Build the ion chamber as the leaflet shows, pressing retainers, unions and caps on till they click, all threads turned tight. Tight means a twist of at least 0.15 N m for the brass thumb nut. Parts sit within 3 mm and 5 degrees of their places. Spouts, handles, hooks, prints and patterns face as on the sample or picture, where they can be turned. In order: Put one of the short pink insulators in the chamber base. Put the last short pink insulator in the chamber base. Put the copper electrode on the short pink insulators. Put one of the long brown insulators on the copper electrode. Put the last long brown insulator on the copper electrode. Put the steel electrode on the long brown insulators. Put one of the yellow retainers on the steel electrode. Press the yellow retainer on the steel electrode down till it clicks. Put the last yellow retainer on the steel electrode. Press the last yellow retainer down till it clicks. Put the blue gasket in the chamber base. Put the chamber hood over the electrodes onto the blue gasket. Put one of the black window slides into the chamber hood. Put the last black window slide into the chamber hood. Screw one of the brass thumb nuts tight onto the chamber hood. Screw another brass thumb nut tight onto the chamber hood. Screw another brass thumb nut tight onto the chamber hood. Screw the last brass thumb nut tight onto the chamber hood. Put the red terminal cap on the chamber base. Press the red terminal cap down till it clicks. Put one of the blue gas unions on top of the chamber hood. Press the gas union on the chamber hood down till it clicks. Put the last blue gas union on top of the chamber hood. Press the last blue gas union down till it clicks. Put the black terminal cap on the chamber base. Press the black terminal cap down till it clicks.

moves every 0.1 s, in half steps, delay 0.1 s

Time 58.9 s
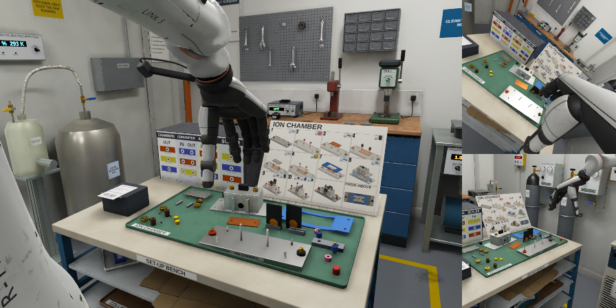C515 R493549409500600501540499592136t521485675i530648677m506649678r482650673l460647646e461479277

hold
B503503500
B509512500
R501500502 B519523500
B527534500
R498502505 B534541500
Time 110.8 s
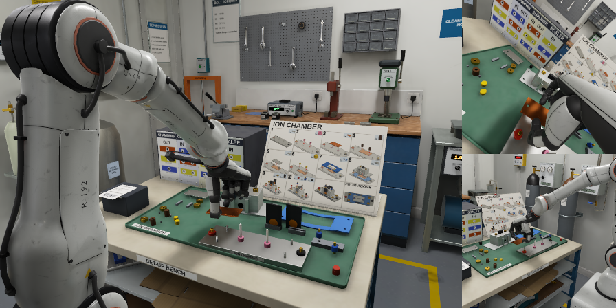C515 R490602467500600502535498593024t524536655i524598657m509564589r486560580l469559573e448492348

R561478427497508499500
R560482430497506499500
R550492438497506499500
R540502451
R526514470497502499500
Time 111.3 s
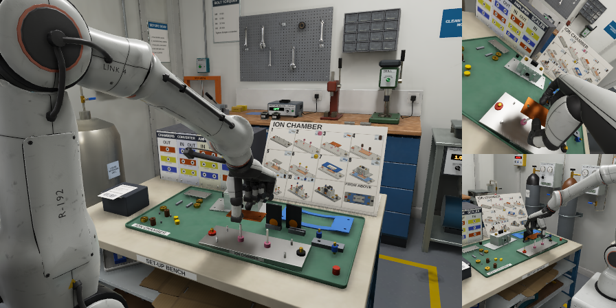C515 R505597449500600502541498591024t524536655i524598657m509564589r486560580l469559573e444491337

R514518486
R506514493
R503506497
hold
hold
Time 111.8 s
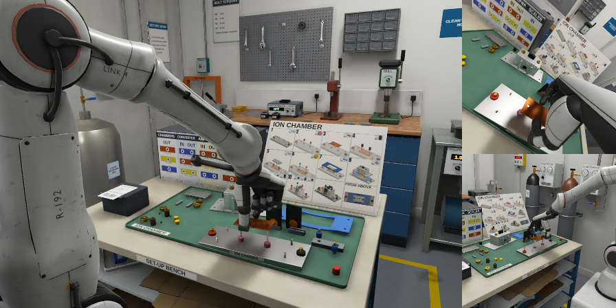C515 R509601444500600501542499591024t524536655i524598657m509564589r486560580l469559573e444491338

hold
hold
hold
R498498501
hold
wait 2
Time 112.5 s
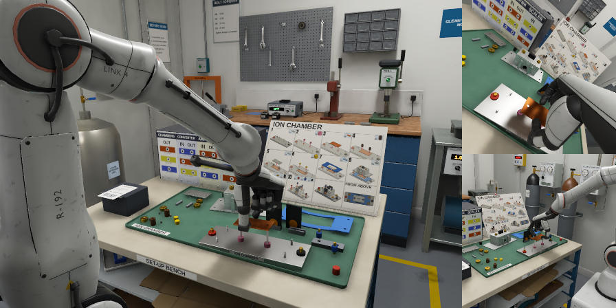C515 R509601445501600501542499591024t524536655i524598657m509564589r486560580l469559573e445491338

R499500498
R500506500500502500500
R500510500498502501500
R499508498
R499506498
R499506498
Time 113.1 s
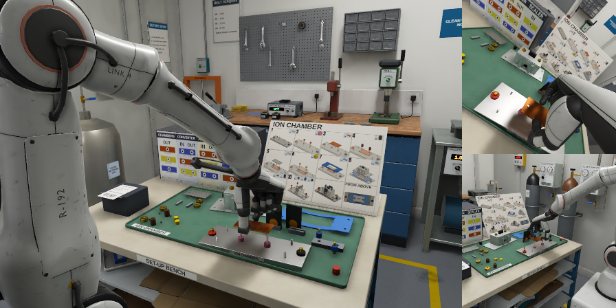C515 R509603445500600500543500590024t524536655i524598657m509564589r486560580l469559573e445491339

R500508500
R500506500
R500506500
R499506498
R499508498
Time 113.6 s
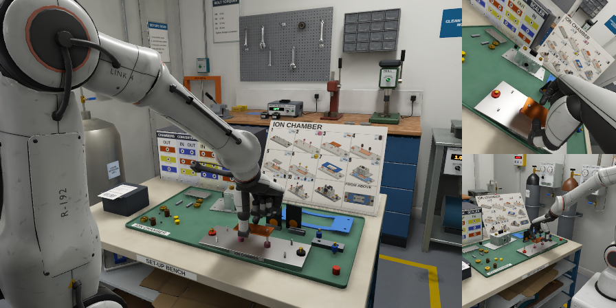C515 R508605445500600500543500590024t524536655i524598657m509564589r486560580l469559573e446491340

R501508497
R502508499
R500506500
R499504498
hold
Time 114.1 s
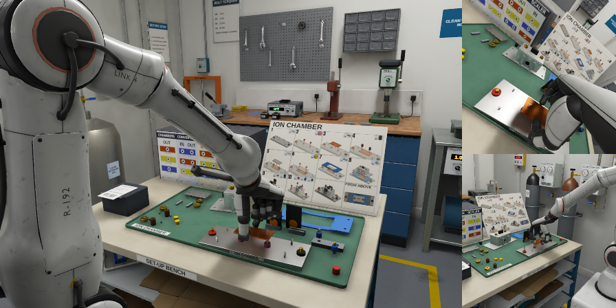C515 R508608445500600500543500590024t524536655i524598657m509564589r486560580l469559573e447491341

hold
hold
R500508500
R499518498
R499520498
R499514498t501510496i502490496r500501499
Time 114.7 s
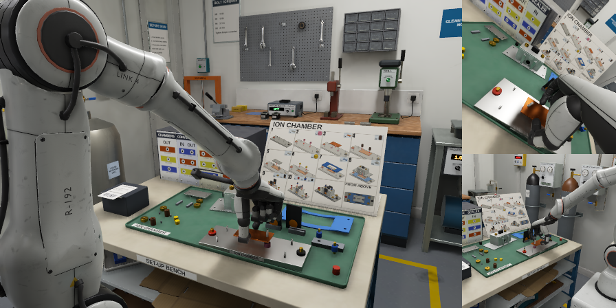C515 R508610445500600500543500590024t524536655i524598657m509564589r486560580l469559573e448491342

R500508500t500504499i500497499
R500504500t500499500i500501500r500499500
Rt500498500i500502500r500499500
Rt500497500i500503500
Rt499496501i499504501m500499503r500500502l500499502
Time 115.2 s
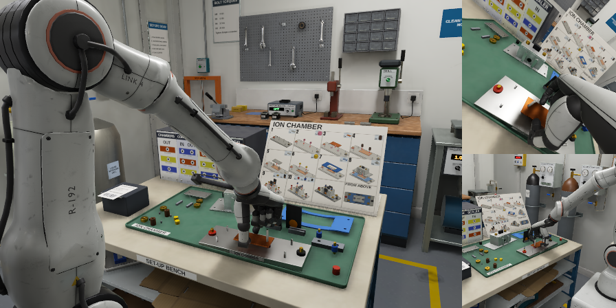C515 R508613445500600500543500590025t524535655i524599657m509564589r486560580l469559573e449492343

Rt499497502i499503502m500499508r500499502l500500504
Rm500499508r500498508l500499505
R499488498m500500509r500498506l500499505
R494474500t501503497i501497497m500499510r500499510l501497508
R478462509500498500500t501508497i501492497
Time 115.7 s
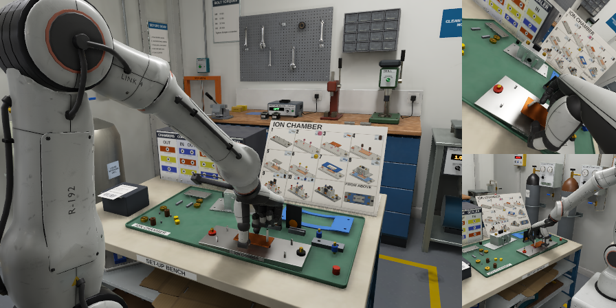C515 R508612445500600500543500590031t523531657i523603659m509563598r486558587l469558578e448491343

R456460520500496500500t501511498i501489498
R435468531500494500500i501495500
R417480539501490502500t501503500i501495500
R409490542501490502500i500496500
R407496543501490502500
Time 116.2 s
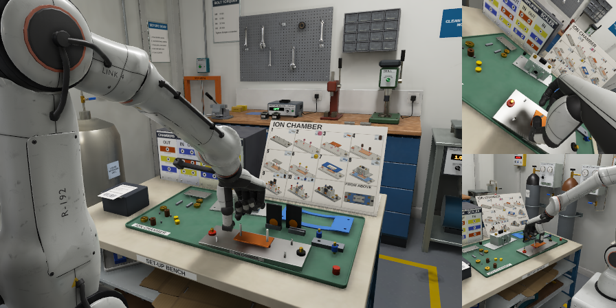C515 R495604451500600500539499592014t524542655i524593656m509562606r486557593l469556584e444491338

R407500543501490502500t500502500
R408502545501490502500t500500499i501498499m500500499l501500500
R406502545503490501500t500504498i501495498m500500496r500500497l501500497
R405502543503490501500t499500500i500499500m499500500r499500500l501500500
R405504543501490502500t499501501i499502501r500500501l500500501
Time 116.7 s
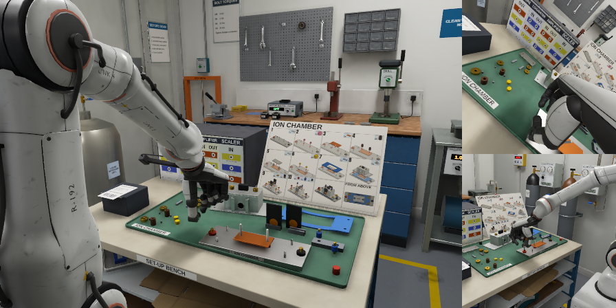C515 R470603463501600501530499595011t525543654i525588656m509562604r486557593l470556584e444491341

R407504543501490502500t500500501m500500503
R409506542501490502500r500500501
R411506541502490504500
R422510537502492504500
R442512526503494501500
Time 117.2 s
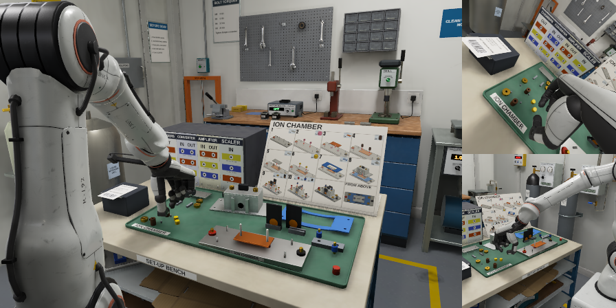C515 R445605475501600501522499598011t524544654i525590657m509561606r486557594l470556585e443492351

R461514516503496501500
R478512509
R491510504
R498504501501498502500
R501502497
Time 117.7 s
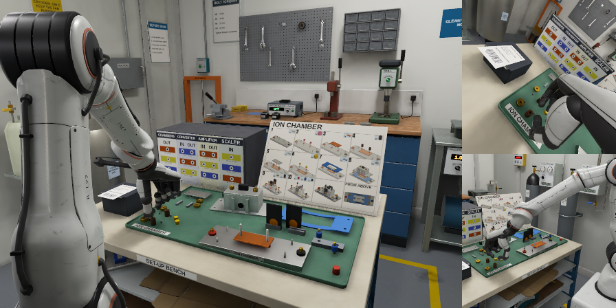C515 R435608480501600501519499598011t524544654i525590657m509561606r486557594l470556585e441494357

hold
hold
hold
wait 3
R503498497
hold
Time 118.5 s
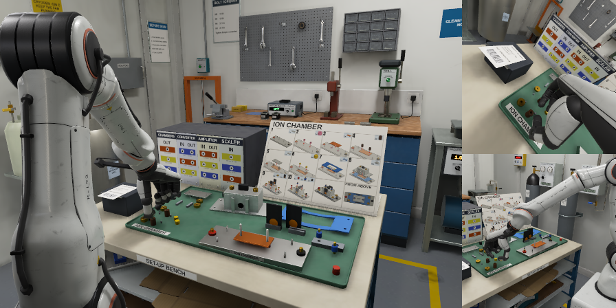C515 R435609480500600501518499598011t524544654i525590657m509561606r486557594l470556585e441494357

hold
hold
R496504500
R489514500
R487526501
R489532500
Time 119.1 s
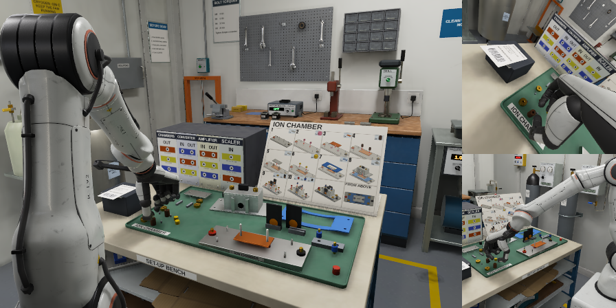C515 R433611480500600501518499598011t524544654i525590657m509561606r486557594l470556585e441494358

R493528499
R497520497
R501512497
hold
R504502498
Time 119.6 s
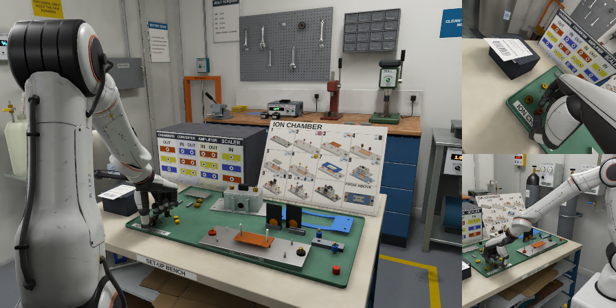C515 R432617481500600501518499598011t524544654i525590657m509561606r486557594l470556585e440495362

hold
R501498497t500505500i501495500
hold
Ri501495500
Rt500502500i500495500
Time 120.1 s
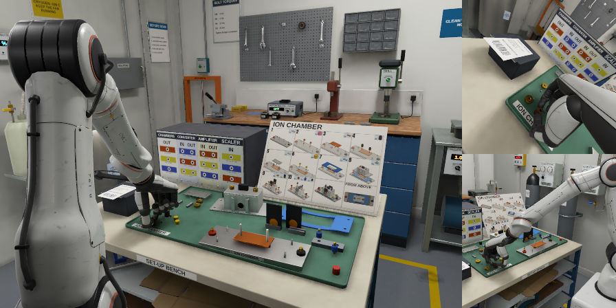C515 R432617481500600501518499598004t524548654i525586657m509561606r486557594l470556585e440495362

Rt500502500i500495500
Rt500498500i500499499
Rt500500499i500498498m500500498r500500498l500500498
Rt501503498i501497497m500499495r500500496l501500496
Rt500504498r500500496l501501496
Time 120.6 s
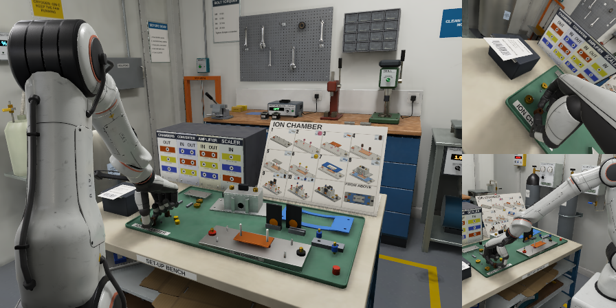C515 R432617481500600501518499598004t524547654i525583656m509561605r486557593l469556584e440495362

Rt500505499i500496499m500500495r500500496l501501496
Rt500504499m500500495r500500496l501501496
Rr500501496
Rm500500496r500501496l500501497
R503492497i501495498m500500496r500501496l500501497
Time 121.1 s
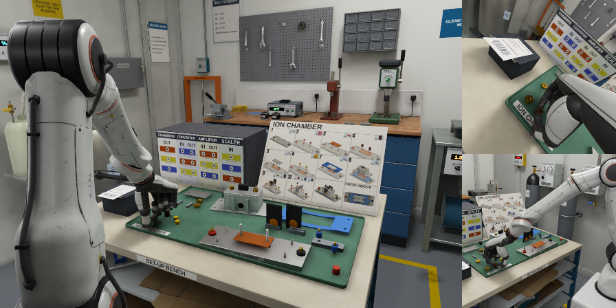C515 R432617481500600501518499598001t525549654i525583657m509561597r486558586l470557578e440495362

R505480496500502500500
R520468490m500501496r499501496l500501497
R542462481
R565464469500502500500
R581468460t500504498m500502498r500502499l500501499
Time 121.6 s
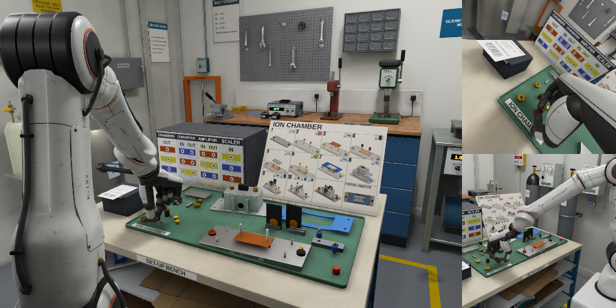C515 R438611478500600501519499598002t525549654i526582656m509562591r486559581l469559573e441494357

R592472455500504500500
R596476454
R596480454497504499500
R599480452497504499500
R600480454
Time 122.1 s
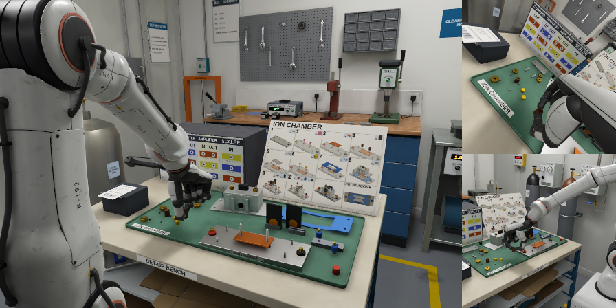C515 R463604466500600502522499598003t525549654i526582656m509564589r486560580l469560573e444491344

R596484454499504498500
R596484454
R599484452497504499500
R591486458497504499500
R576490464
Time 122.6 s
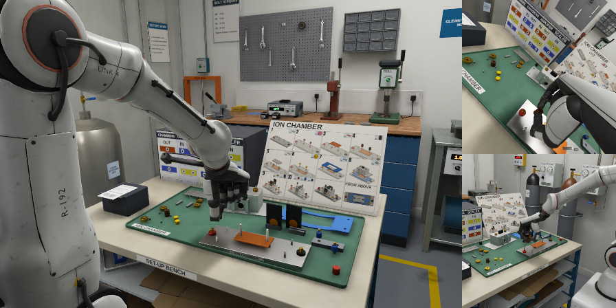C515 R489600454499600502525499597003t525549654i526582656m509564589r486560580l469560573e444491338

R556494473
R537500480
R521502489499502498500
R513502495
hold
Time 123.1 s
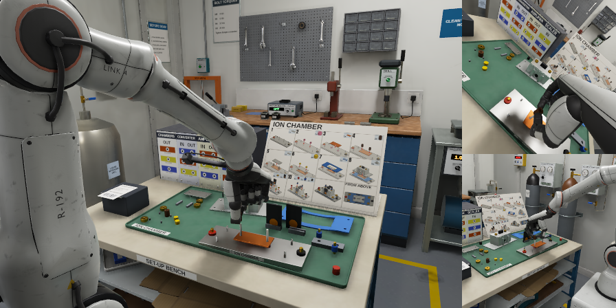C515 R501599449500600501526499596003t525549654i526582656m509564589r486560580l469560573e444491338

hold
R499498498499500498500
hold
hold
R502502499
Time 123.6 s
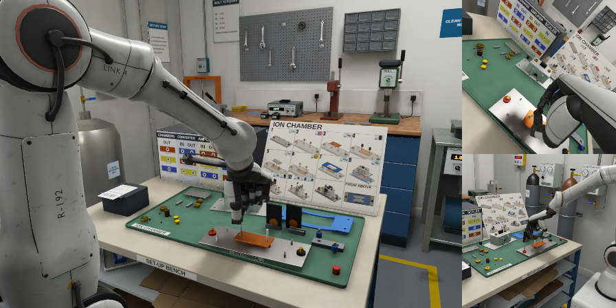C515 R501599448501600501527499596003t525549654i526582656m509564589r486560580l469560573e444491338

R502506499
R502508499500498500500
R499508498
R499508498
R499508498
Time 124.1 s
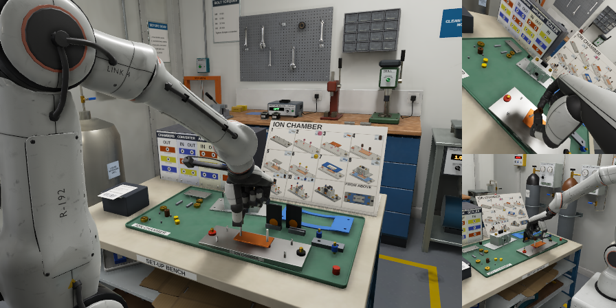C515 R501601448501600501526499597003t525549654i526582656m509564589r486560580l469560573e445491339

R500508500
R501508497
R499508498
hold
hold
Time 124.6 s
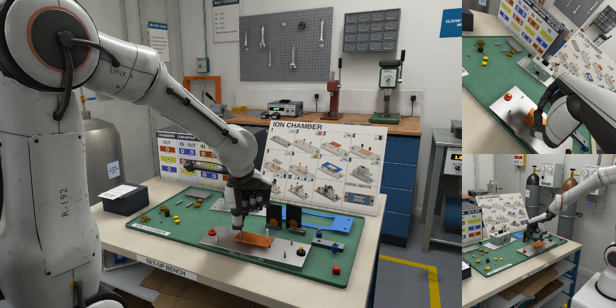C515 R501604448501600501526499597003t525549654i526582656m509564589r486560580l469560573e446491340

hold
R501514497
R501530497
R499530498498500501500
R499518498t500503499i500497498r500501499
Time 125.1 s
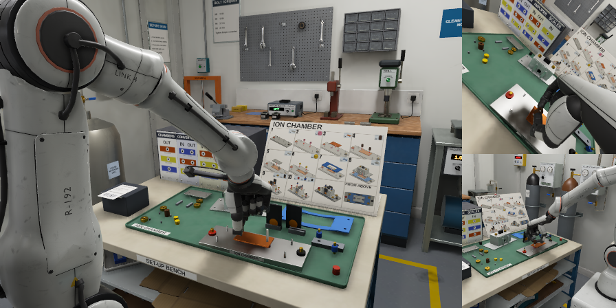C515 R502608448501600500526499597003t525549654i526582656m509564589r486560580l469560573e447491342

R499510498t500501500i500499500
R499506498t500499500i500501500r500499500
Rt500498500i500501500r500499500
Rt500498500i500502500
Rt500498500i500502500
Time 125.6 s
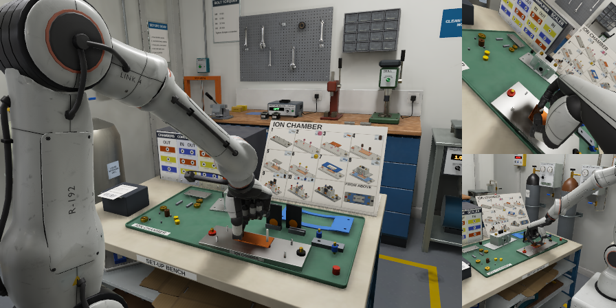C515 R501610448501600500526500597005t524547654i525584657m509564589r486560580l469560572e448492343

Rt500497500i500503500
Rt500499500i499503500m500499505r500500504l500499502
Rt500499500m500498510r500499505l501497507
Rm500497511r500498510l500498504
Rm500500509l501498507
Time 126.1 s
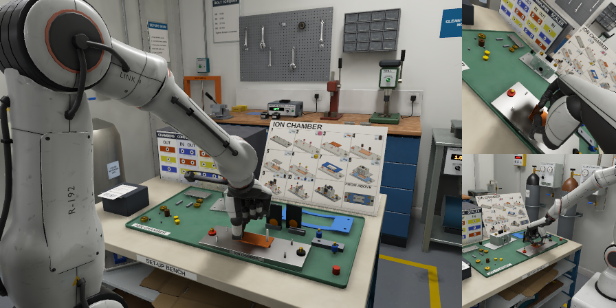C515 R501610448501600500526500597009t524545654i525588657m509562597r486559584l469557577e448492343

Rm499500506r500499507l500500504
R500500500r500500503
Rm500500502r500500503l501500502
hold
R499490498t500499501i500501500m500501501l501499502
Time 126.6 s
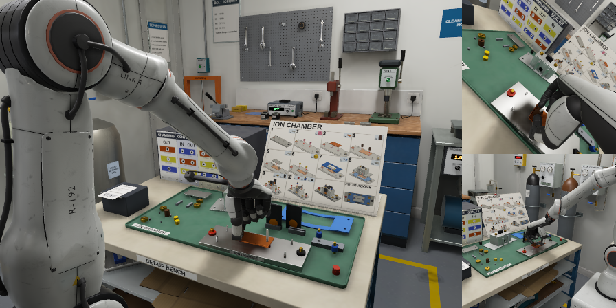C515 R501610448501600500526500597009t524545654i525588657m509561604r486558593l469557582e448492343

R498480501
R492470506502502499500l500499501
R478466515500504500500
R463470526500504500500l500500501
R454478536500506500500
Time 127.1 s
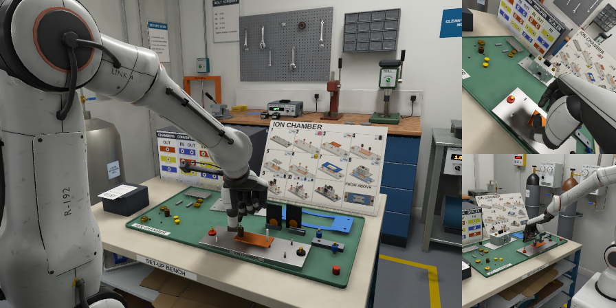C515 R498604451501600500528499596011t524544655i525590657m509562605r486558594l470555584e446491341

R447488539500506500500
R447494539500506500500
R447500539500508500500
R448502541503508501500
R447504539503506501500
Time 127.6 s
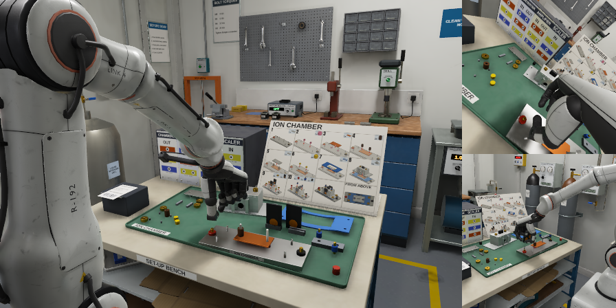C515 R484602462501600500534500594011t524544655i525590657m509562605r486558594l469556585e445491342

R447504539501506502500
R444506543501508502500
R439508547503508501500
R434508549502508499500
R427508554502510499500
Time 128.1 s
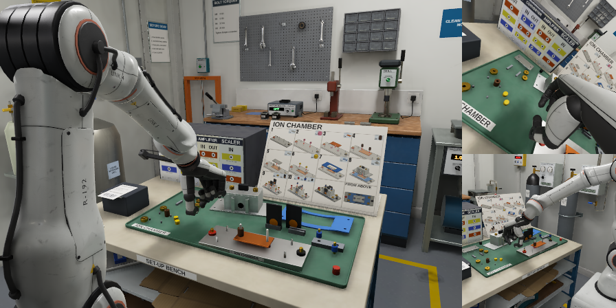C515 R469604474501600500540499592011t524544655i525590657m509562605r486558594l469556585e445492350

R424508557503510501500
R422510558501510502500
R431510552501510502500
R440510544503508501500
R457508531503506501500
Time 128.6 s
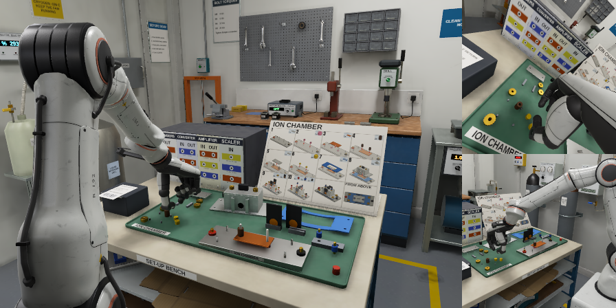C515 R449607489501600500549499587011t524544655i525590657m509562605r486558594l469556585e442496365

R473506520
R486504512
R493502505
R497500499
R499498498500502500500
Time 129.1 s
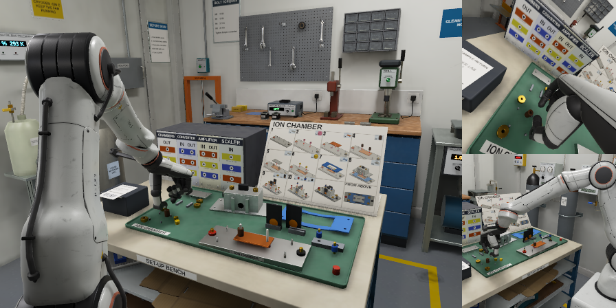C515 R443609494500600501550499586011t524544655i525590657m509562605r486558594l469556585e439498371

hold
hold
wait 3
R503498497
hold
R503496497
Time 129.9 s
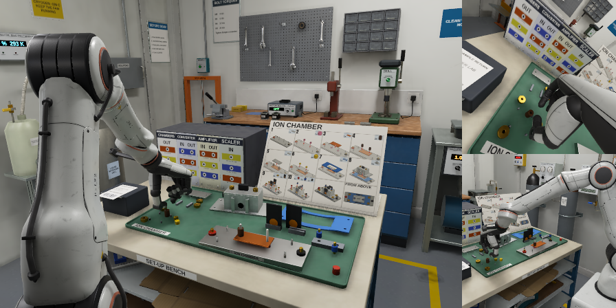C515 R443609494501600501551499586011t524544655i525590657m509562605r486558594l469556585e439499371

hold
hold
R496506500
R490514502502498499500
R486524503
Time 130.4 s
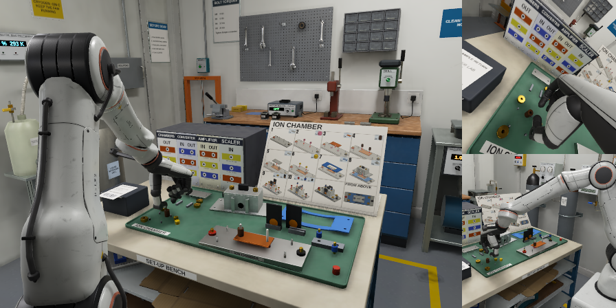C515 R443609494501600501551499586011t524544655i525590657m509562605r486558594l469556585e439499371

R488530503
R494528502501500502500
R499522498
R503510497
R501506497
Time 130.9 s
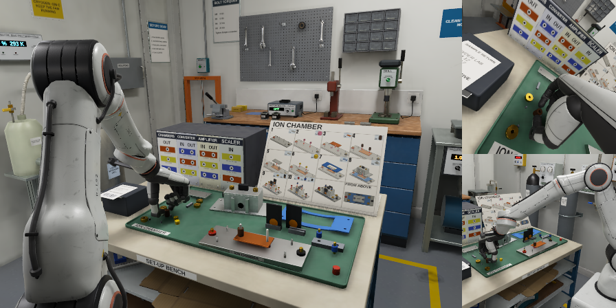C515 R440616495500600501550499586011t524544655i525590657m509562605r486558594l469556585e438500375

hold
hold
hold
Rt500505499i500494499
hold
Ri501494500
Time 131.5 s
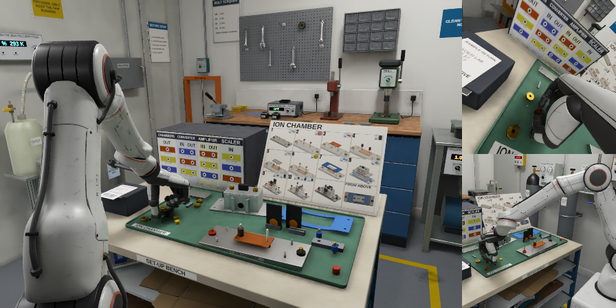C515 R440617495500600502550499586007t524546655i525587657m509562605r486558594l469556585e438501375

Rt500503500i501495500
Rt500498500i500499500
Rt500500499i500498498m500500499r500500499l501500499
Rt501502498i501497497m500500495r500500496l501501496
hold
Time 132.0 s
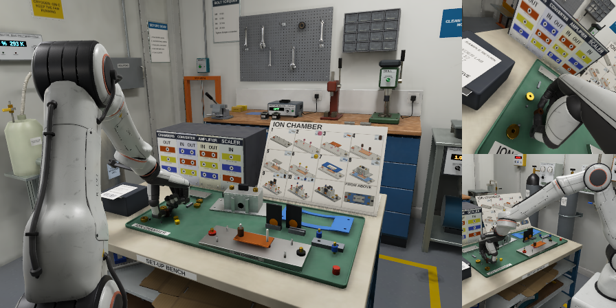C515 R440617495500600502550499586004t524547654i526583656m509562604r486558593l470556584e438501375

Rt500504499i500496499m500500495r500500496l501501496
Rt500504499m500500496r499500496l501501497
Rm500500496r499500496l501501497
Rt501504499m500500496r500501496l500500497
Ri501496499m500500496r500501496l500500497
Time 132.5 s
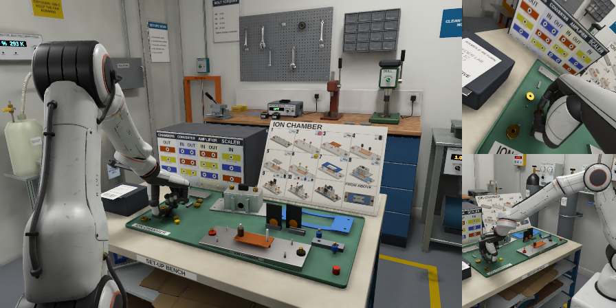C515 R440617495500600502550499586003t524548654i526582656m509562596r486558587l470558578e438501375

R503490497m500500496r500501496l500501497
R505478496m500500496r500501496l500501497
R512464488
R528452478t500504499m500501497r499502497l500501498
R550452464
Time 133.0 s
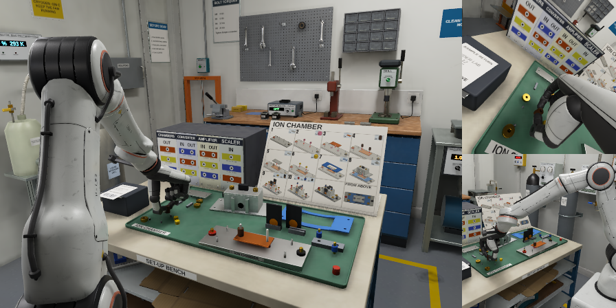C515 R442612494500600502550498586003t525548654i526582657m509562591r486559581l469558574e439499373

R571460451500502500500
R582468442
R585476439498504501500
R586482436
R589484437499504498500
